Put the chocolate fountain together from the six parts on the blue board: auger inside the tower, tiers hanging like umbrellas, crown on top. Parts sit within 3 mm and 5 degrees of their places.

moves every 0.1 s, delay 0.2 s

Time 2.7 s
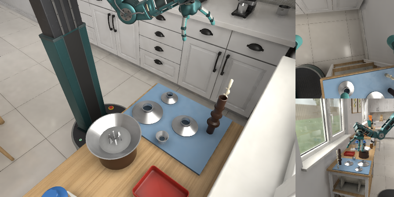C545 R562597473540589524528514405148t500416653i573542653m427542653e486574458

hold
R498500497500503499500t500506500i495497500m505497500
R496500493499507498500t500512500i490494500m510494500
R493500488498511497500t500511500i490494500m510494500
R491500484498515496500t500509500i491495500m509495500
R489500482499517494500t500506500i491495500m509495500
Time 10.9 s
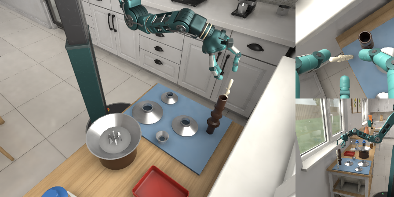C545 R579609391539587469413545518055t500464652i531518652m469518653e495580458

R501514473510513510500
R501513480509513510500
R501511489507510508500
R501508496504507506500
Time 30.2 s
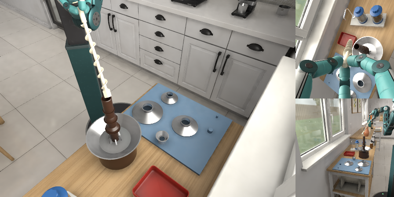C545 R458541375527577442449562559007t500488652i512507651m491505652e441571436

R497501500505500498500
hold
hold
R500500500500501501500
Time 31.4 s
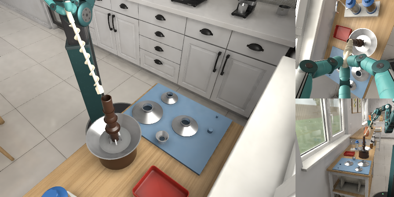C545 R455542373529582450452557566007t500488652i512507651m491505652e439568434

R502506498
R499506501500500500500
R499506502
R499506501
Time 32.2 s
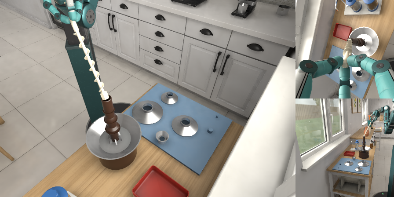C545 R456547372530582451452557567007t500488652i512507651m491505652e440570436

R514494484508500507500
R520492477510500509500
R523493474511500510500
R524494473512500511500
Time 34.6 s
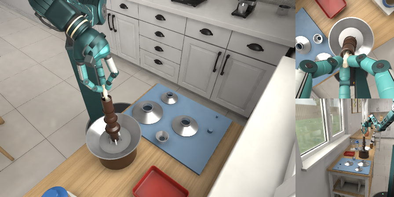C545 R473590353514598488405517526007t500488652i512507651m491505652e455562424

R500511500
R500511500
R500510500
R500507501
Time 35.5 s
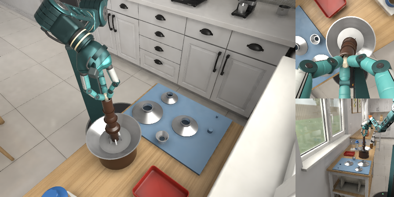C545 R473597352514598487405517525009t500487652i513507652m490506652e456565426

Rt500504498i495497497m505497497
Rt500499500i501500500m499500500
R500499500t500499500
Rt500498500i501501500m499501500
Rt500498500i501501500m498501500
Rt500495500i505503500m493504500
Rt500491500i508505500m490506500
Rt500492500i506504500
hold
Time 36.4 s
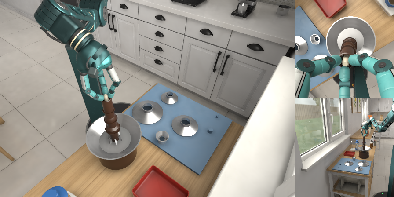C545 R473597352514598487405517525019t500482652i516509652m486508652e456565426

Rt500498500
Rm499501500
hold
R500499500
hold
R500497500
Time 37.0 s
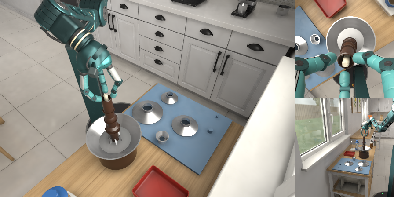C545 R473596352514598487405517525032t500476652i521512652m479512652e456565426

R500496500
R500494500
R500493501
R500490501
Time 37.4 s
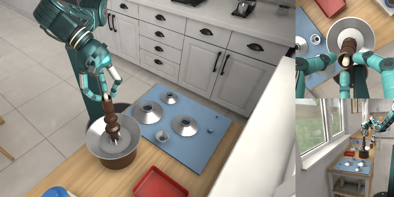C545 R473595352514598487405517525032t500475652i521512652m479512652e456564426

R500490500
R500493500
hold
hold
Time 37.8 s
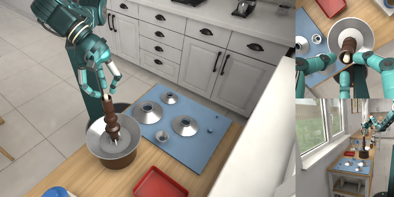C545 R473591352514598487405517525032t500475652i521512652m479512652e456563425

hold
R501493502497501500500t500493500i506503500m494503500
R502487505493501501500t500488500i511506500m490506500
R505489516488502501500t500484500i514508500m486508500
R508495529484502500500t500488500i512507500m488507500
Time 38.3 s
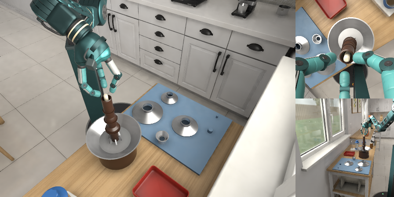C545 R473589353514598484405518525039t500472652i524514652m476514652e456565427

R512504539482503499500
R516512543483503499500m497502500
R519524542487502498500
R521533538492501498500
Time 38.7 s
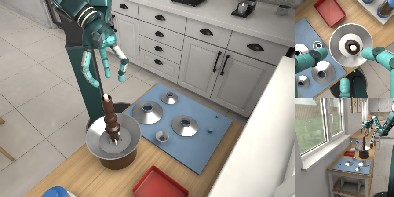C545 R477588364513591462406523524069t500457652i537521652m463521652e459582447

R522537534499500498500
R522537533504500498500
R522536533510499498500
R522535534514499499500
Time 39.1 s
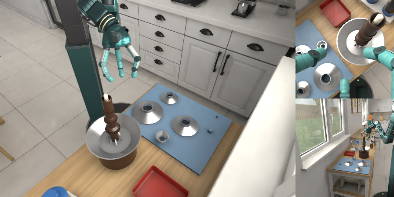C545 R486601380515587454407528523070t500457652i538522652m463521652e463591469

R522533533517499500500
R521531530518498500500
R518528525519498500500
R515526521520499500500
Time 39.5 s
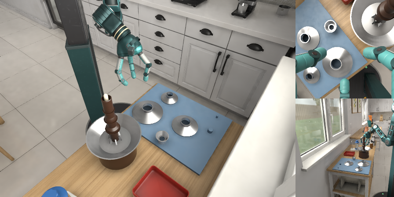C545 R495616394516595472407523527070t500457652i538522652m463521652e465592475

R512524515519499500500
R509523511518499501500
R505518506514499501500
R502513502510500501500
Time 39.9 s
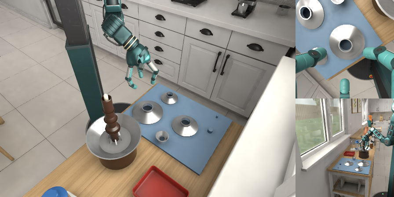C545 R501627403516599500406515531070t500457652i538522652m463521652e466591471

R500506500506500500500
R500502500
R500500500500500500500
hold
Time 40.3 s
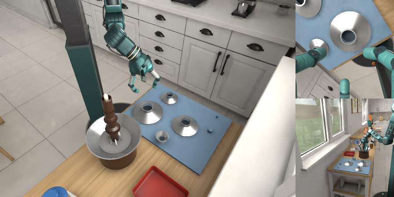C545 R502632405514598513406510532070t500457652i538522652m463521652e467590467

hold
R500503500e500504501
R500510500e500511500
R500518500e500518500
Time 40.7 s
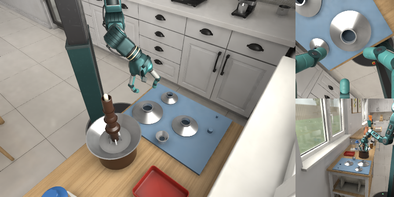C545 R502632405514598513406510532070t500457652i538522652m463521652e467591467

R500524500e500522501
R500527500e500523501
R500526500e500523501
R500524500e500522501
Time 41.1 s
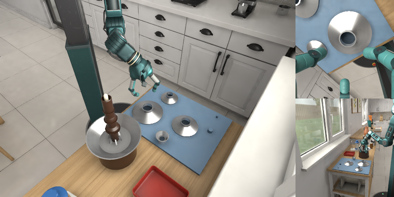C545 R502640405514598513406510532070t500457652i538522652m463521652e467599467

R500522500e500521501
R500520500e500521500
R500520500e500522500
R500521500e500522500
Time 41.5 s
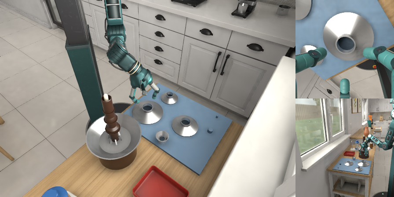C545 R502650405514598513406510532070t500457652i538522652m463521652e467608467

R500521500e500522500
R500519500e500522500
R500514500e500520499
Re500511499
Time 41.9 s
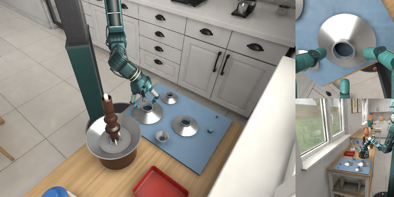C545 R502659405514598513406510532070t500457652i538522652m463521652e467617467

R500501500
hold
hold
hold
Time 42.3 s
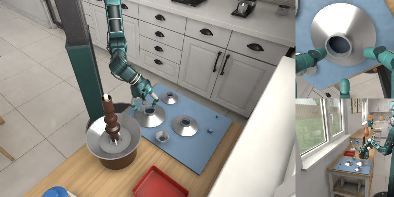C545 R502662405514598513406510532070t500457652i538522652m463521652e467620467

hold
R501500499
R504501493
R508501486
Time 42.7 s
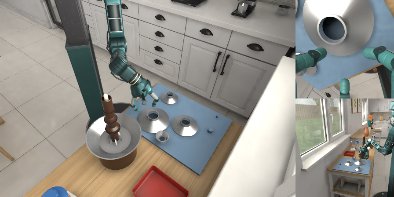C545 R502662405514598513406510532070t500457652i538522652m463521652e467620467

R512501479
R514500475
R512500479500499500500
R508500485
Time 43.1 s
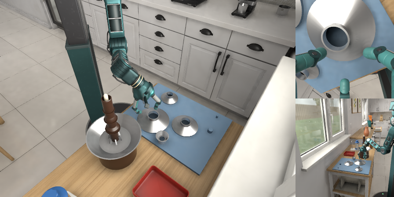C545 R506662398514598513406509532070t500457652i538522652m463521652e469617459

R504500492
hold
R500500500
hold
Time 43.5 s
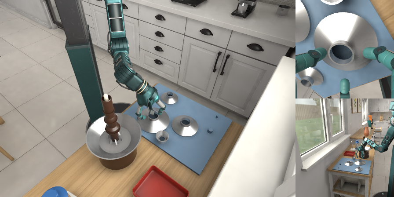C545 R509662393514598513405509531070t500457652i538522652m463521652e471615455

R500502500
R501508499
R501514499
R501516499
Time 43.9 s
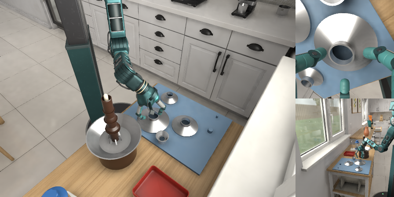C545 R509663392514598513406509531070t500457652i538522652m463521652e471615455

R500516499
R500515500
R500513500
R500508500
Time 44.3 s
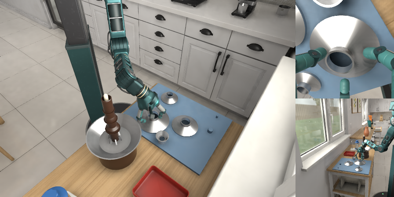C545 R509669392514598513405509531070t500457652i538522652m463521652e471615455

hold
hold
Rt500502500i498499500m502499500
Rt500508500i493496500m507496500
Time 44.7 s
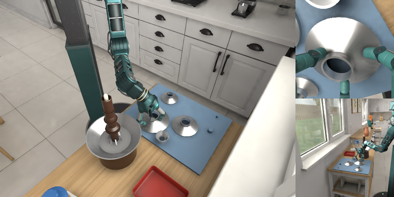C545 R509672392514598513406509531070t500457652i538522652m463521652e471615455

Rt500511500i490494500m510494500
Rt500503499i496498499m504498499
Rt500511497i488493497m515491495
Rt500520493i480489492m526485489
Rt500523492i478488491m529483487
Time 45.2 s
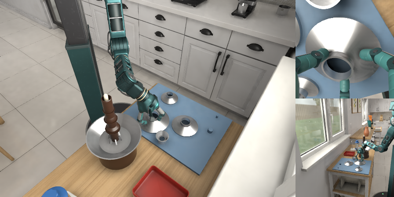C545 R509672392514598513405509531061t500461653i531518652m465520653e471615455

Rt500527490i485492494m531481485
Rt500526491i489493495m530481486
Rm530481486
Rm530481486
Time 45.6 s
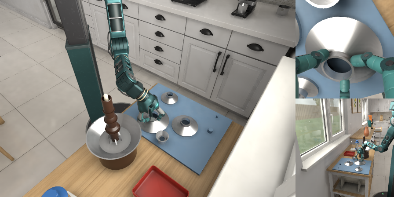C545 R509672392514598513406509531047t500462652i517510647m467519652e471615455

R500498500m530481486
R500490501498501500500m530481486
R500480501496501499500m530481486
R499470502491501498500m530481486
R498463503486501497500m530480486
R497460503483502496500m529480486
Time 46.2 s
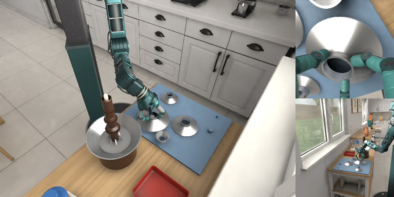C545 R509667392515598509406512532047t500462652i517510647m467519652e470617459

R497459502483503496500m529480486
R496460501483503497500m529480486
R496460499482503497500m529480486
R494460498482503496500m529480486
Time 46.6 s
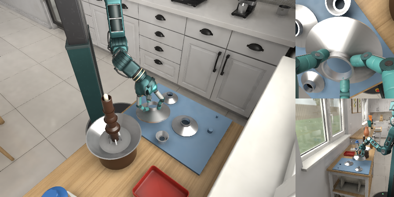C545 R508650392520597484408524531047t500462652i517510647m467519652e468621469

R493459497482503496500m529480486
R491458495482504497500m529479486
R490456492482505497500m529479486
R488453489484505496500m529479486
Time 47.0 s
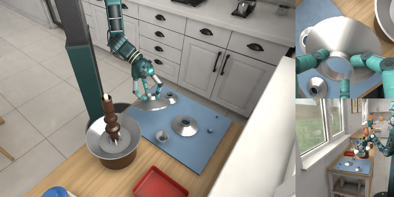C545 R506633391524588459411537527047t500462652i517510647m467519652e466622476

R485452487486505496500m529479486
R483452483490506497500m529479486
R481453480494506498500m529479486
R479455477499506498500m529479486
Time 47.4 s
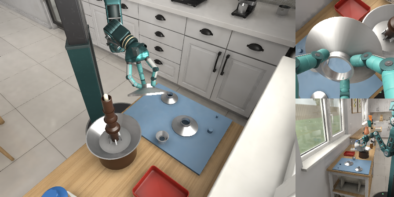C545 R500613385524575438415547524047t500462652i517510647m467519652e465621472

R478457474503506497500m528479486
R476459471508506497500i490494495m528478486
R475461470512506497500m528478486
R475467471515505497500m528478486
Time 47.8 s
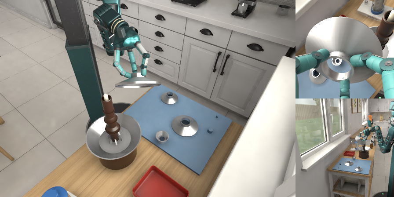C545 R491594375521574437419550531047t500462652i517510647m467519652e463613450

R476473472517505497500m528478486
R478480475518505497500m528478486
R480485477518504497500m528478486
R482490480517504497500m528478486
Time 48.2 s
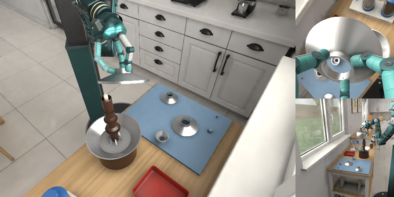C545 R481581363521586454424544548047t500462652i517510647m467519652e458596427

R482494481517504497500m528478486
R484498484517504497500m528478486
R486501486517505496500m528478486
R489504489517505497500m528478486
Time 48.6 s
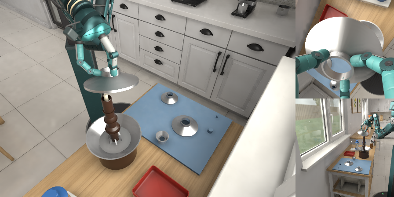C545 R473578355523595477429533562047t500462652i517510647m467519652e453582417

R492506492517504497500i491495496m528478486
R496505495513503498500m528478486
R498504498509503499500m528478486
R499501500505502500500m528478486
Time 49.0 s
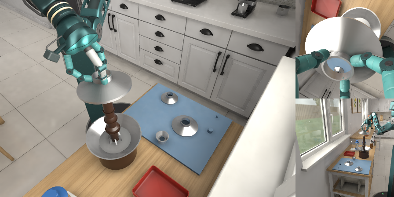C545 R469580352527596500434518573047t500462652i517510647m467519652e450572413

R500500501m528477486
Rm528477486
Rm528477486
R500501500m528477486
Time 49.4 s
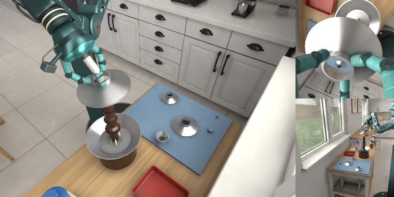C545 R469581352527596505436514576047t500462652i517510647m467519652e450571412

R500511499m528477486
R500522499m528477486
R500529500500499499500m527477486
R501531500m527477486
